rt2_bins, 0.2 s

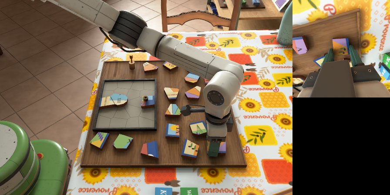R 885 -206 29, 0 0 -100, -5 -100 0, 50. Base. Camera 730 -780 759, -5 74 -68, 100 3 -4

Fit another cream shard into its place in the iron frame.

0 128 129 136 128 129 128 144 128 128 128
